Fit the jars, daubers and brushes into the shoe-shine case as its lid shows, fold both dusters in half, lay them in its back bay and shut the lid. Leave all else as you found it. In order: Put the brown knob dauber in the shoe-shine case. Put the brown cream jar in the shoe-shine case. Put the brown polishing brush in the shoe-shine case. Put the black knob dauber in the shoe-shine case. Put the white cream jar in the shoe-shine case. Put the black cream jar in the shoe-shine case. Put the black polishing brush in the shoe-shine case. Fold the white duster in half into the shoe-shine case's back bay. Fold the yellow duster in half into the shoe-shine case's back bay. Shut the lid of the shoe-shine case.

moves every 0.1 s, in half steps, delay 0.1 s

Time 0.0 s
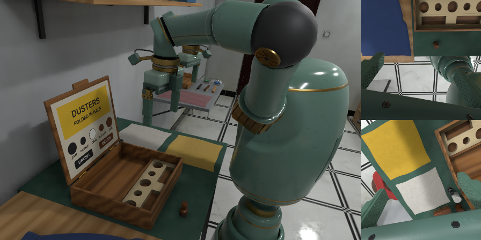C526 R516577504500600501447501415110e570519552 L495569405500600499553501585110e540505348

hold
L482500497e480512496
L451500493e457526493
L423500488e443524499
L406500484e443516511
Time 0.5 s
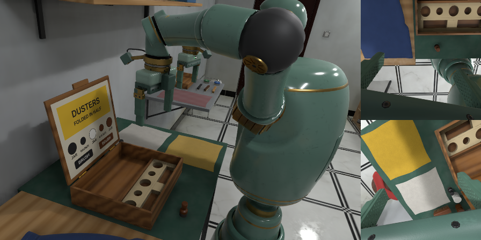C526 R516577504500600501447501415110e570519552 L488569404500600499553501585110e535507348

L410498486e448512517
R503498500 L423498488
L447498491
hold
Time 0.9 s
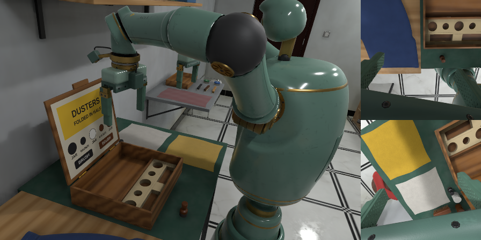C526 R516577504500600501447501415110e570519552 L470569401501600499553501585110e524510351

hold
hold
L500500500
hold
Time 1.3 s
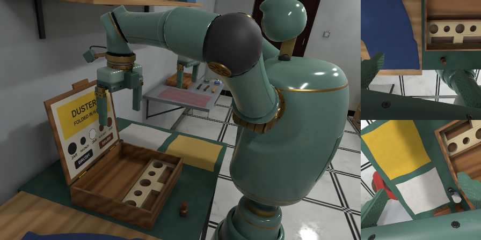C526 R516577504500600501447501415110e570519552 L469569400500600499553501585110e523511352

R500502500 L500502500
R500514500e497514503 L501512501e508492512
R500530500e493530507 L501530501e511498522
R500542503e492542509 L499542501e511512522
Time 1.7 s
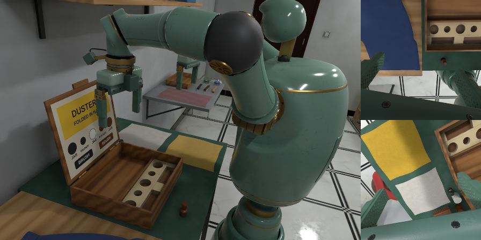C526 R516579504500600501447501415110e570520552 L469572400500600499553501585110e523510352

R500542503e492544509 L499542501e509522516
R501534499e494536508 L501532499e511522512
R504516496e497520503 L504514499e511510509
Le507500505
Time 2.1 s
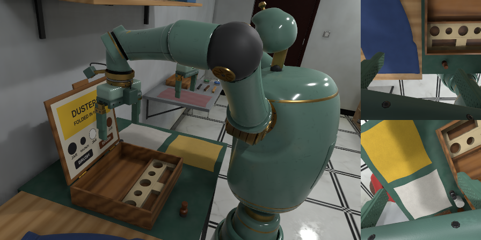C526 R516587504500600501447501415110e568530554 L469580401500600499553501585110e526514357

R503496500
L501500499
hold
hold
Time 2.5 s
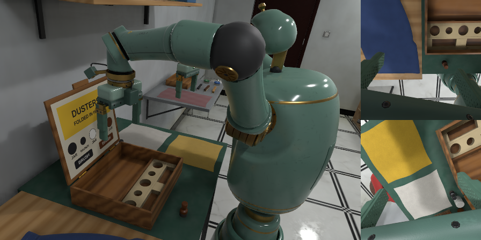C526 R516587504500600501447501415110e568529554 L469580400500600499553501585110e526514357

B501500504
R501500499 B503499513
B506498524
B509497536
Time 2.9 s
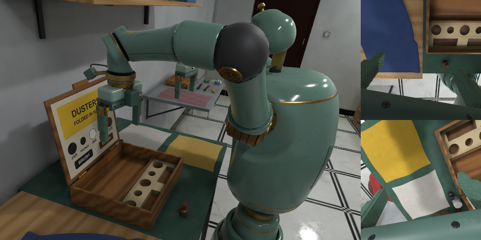C526 R514587502500600501449501414110e566530554 L470580398500600499551501586110e527514356

B511497547
B513496556
B515496565
B517496570
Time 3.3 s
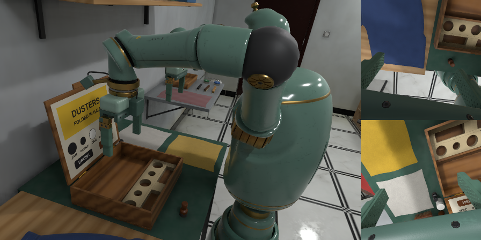C526 R503587493500600501463501407110e548530552 L475580382500600499537501593110e537514350

B518495576
B518495578
B519495579
B519495578
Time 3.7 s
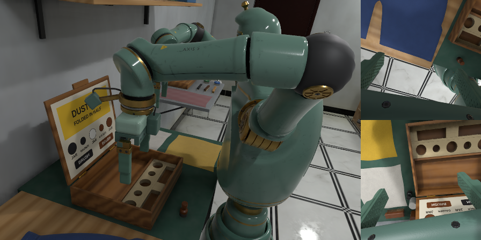C526 R488587472500600501487501401110e514530540 L489580358500600499513501599110e559514342

B518495575
B516495569
B515496564
B513496555
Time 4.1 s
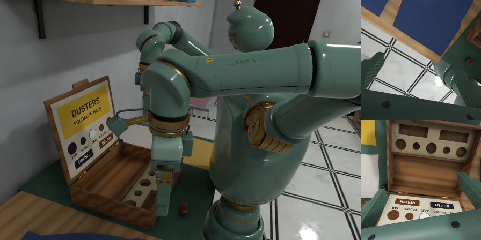C526 R481587455500600501506501400110e496530528 L503580344500600499494501600110e572514341

B511497545
B508498534
B505498522
B502499511
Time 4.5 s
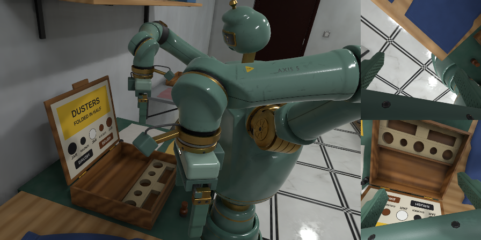C526 R478587443500600501519501402110e483530516 L513580335501600499481501598110e584514341

hold
hold
hold
R520526490500506500460
R540554478500514500460
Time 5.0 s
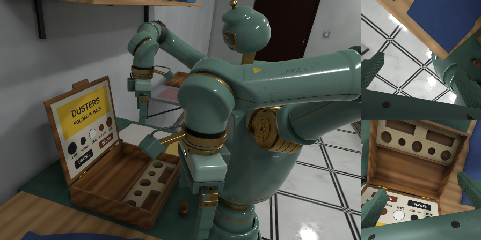C526 R478587442500600501520501402110e481530514 L514580335501600499480501598110e586514342

R554572468500520500460
R559578467500522500478
R563582466500520500500
R563582466499520499500
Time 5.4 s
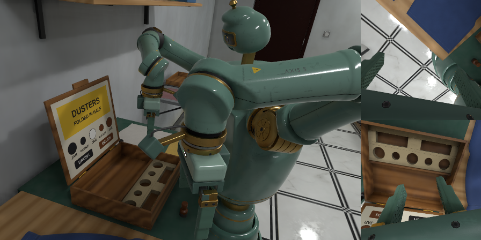C526 R490604435499600501505501400048e478539504 L514580335501600499480501598110e586514342

R562582464499522499500
R560584465499522499500
R562584467500522500500
R563584466499522501500
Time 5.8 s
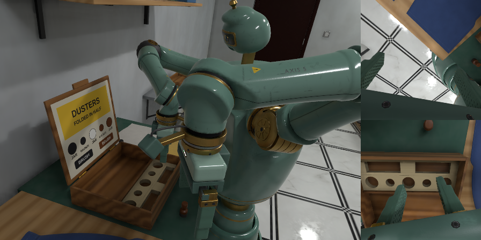C526 R501620428500600501491501400048e477547494 L514580335501600499480501598110e586514342

R563584463497522500500
R560580465499520499500
R553572469500518500500
R543558476499516501500
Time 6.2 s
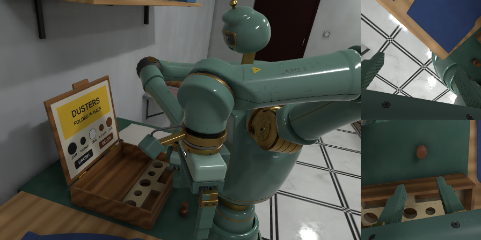C526 R515638421500600501475501403048e480560480 L514580335501600499480501598110e586514342

R525534486e510534481
hold
hold
hold
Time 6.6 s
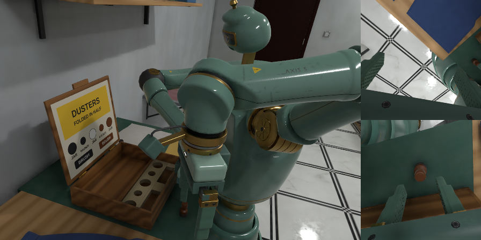C526 R521646417500600500468500405048e483567474 L514580335501600499480501598110e586514342

R500526503
R498552504
R500558503
R500552503
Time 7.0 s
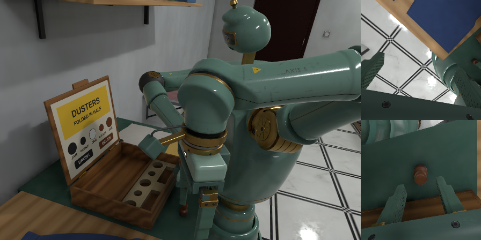C526 R520651418500600500469500405048e483570474 L515580335501600499480501598110e586514342

R501534501
R501516501500502500460
R500506500500502500460
R500502500500500500464
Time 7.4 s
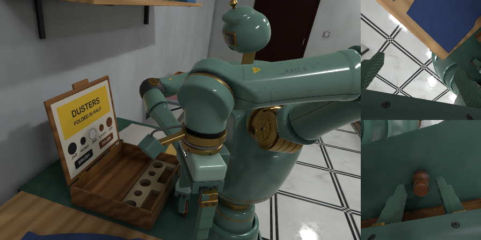C526 R520659418500600500468500405036e483575474 L514580335501600499480501598110e586514342

hold
R500498500
R500484500
R500466500
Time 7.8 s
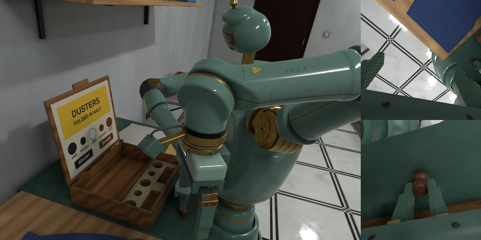C526 R520659418500600500468500405021e484575473 L514580335501600499480501598110e586514342

R501446501
R501434501
R501454501
hold
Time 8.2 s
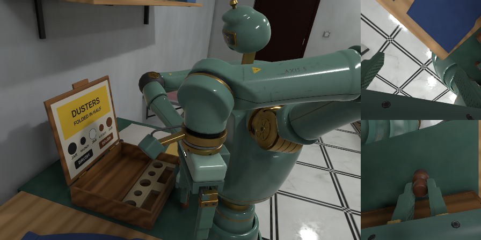C526 R520649418500600500468500405021e482568475 L514580335501600499480501598110e586514342

hold
hold
R494468508
R485440519
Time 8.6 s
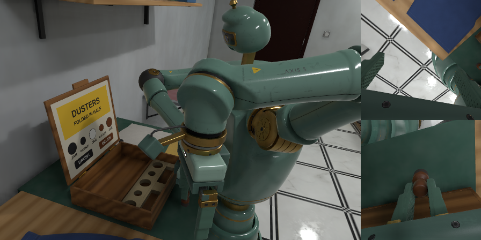C526 R520647418500600500468500405021e482567475 L514580335501600499480501598110e586514342

R468436545
R452450569
R441470581
R435488587e468488606
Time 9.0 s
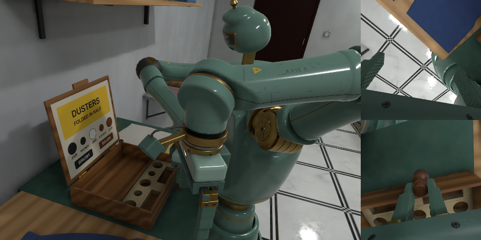C526 R514635427500600500468500405021e477558486 L515580335501600499480501598110e586514342

R435498590e475492610
R435500590
R437502588
R440508586
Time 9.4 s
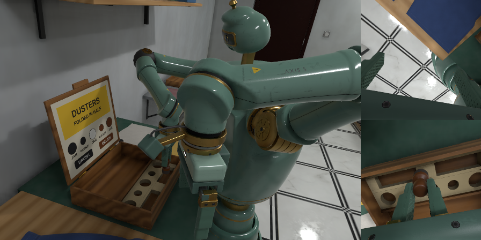C526 R498634448500600500468500405021e472555514 L514580335501600499480501598110e586514342

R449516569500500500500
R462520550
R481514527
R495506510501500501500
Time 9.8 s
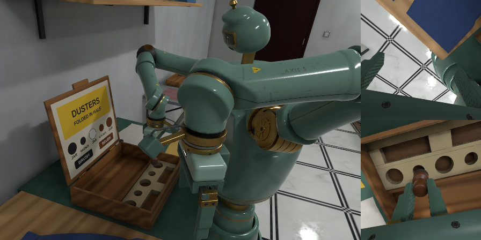C526 R489636460501600500468500405021e473555526 L514580335501600499480501598110e586514342

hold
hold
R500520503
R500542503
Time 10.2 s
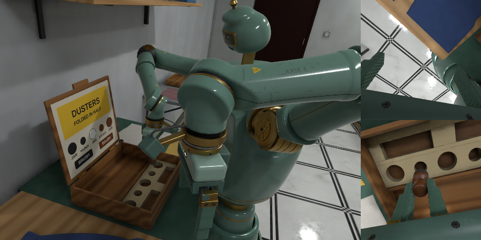C526 R488637461500600500468500405021e473555527 L514580335501600499480501598110e586514342

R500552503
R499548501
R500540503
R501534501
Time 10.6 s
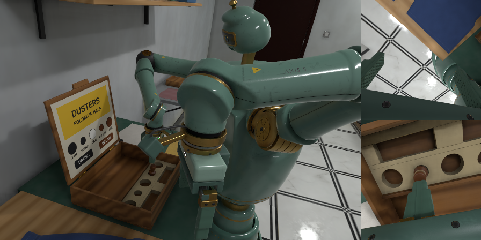C526 R488648462500600500468500405000e472563525 L514580335501600499480501598110e586514342

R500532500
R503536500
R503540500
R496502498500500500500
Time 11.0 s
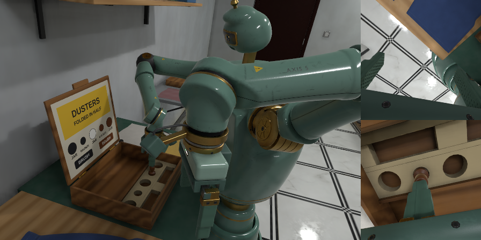C526 R488650462499600500468500405000e472564525 L515579335500600499480501598110e586514342

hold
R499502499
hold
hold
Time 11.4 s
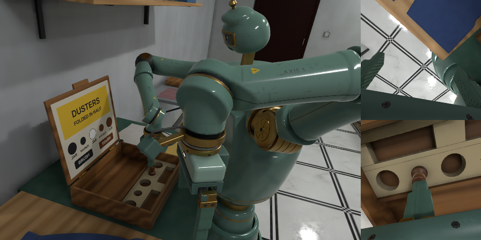C526 R487650461499600500468500405000e472563525 L514580335501600499480501598110e586514342

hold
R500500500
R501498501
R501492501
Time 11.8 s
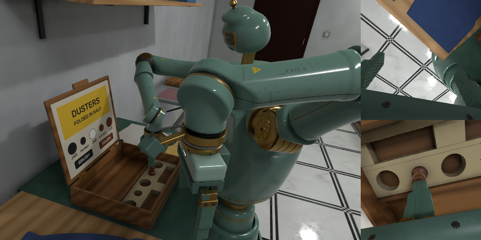C526 R487650461499600500468500405000e472563525 L514580335501600499480501598110e586514342

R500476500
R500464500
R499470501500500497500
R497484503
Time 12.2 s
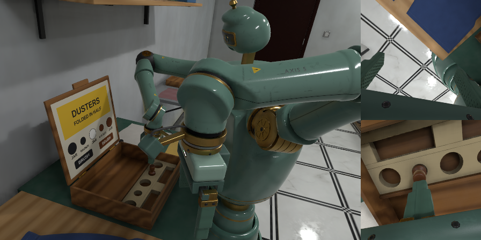C526 R487646461499600500468500405000e472561526 L514580335501600499480501598110e586514342

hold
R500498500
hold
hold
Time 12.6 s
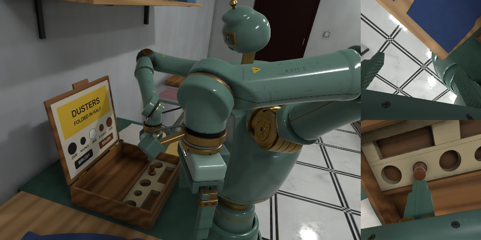C526 R487644462500600500468500405000e472560527 L514580335501600499480501598110e586514342

R496500535501502501540
R493502570503506503540
R490502594503510503540
R487502603503510503526
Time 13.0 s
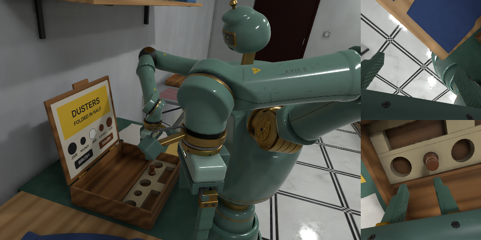C526 R485644471499600501465501406054e474559533 L514580335501600499480501598110e586514342

R488502607504510504500
R489502608505510503500
R489502608505510503500e561506599
R486502608504510504500e576526607
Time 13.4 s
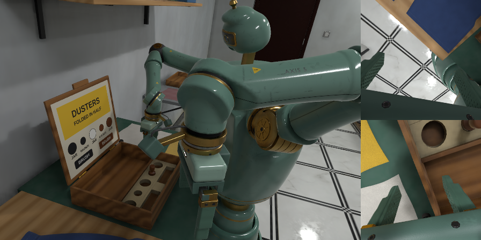C526 R482644497497600504458502409066e486558560 L514580335501600499480501598110e586514342

R483504611504512504500e586534600
R479504609507512505500e588534588
R464502604507512505500e581526567
R450502598505512506500e569524548
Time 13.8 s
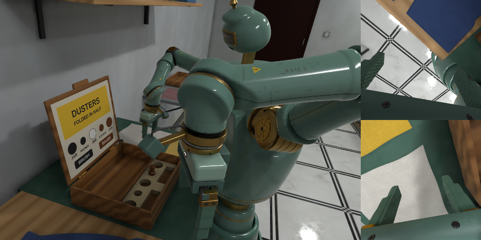C526 R479645517494600506451502413066e500563576 L514580335501600499480501598110e586514342

R432502587505512506500
R422502575507512505500
R407502561505512506500
R401502548505510506500
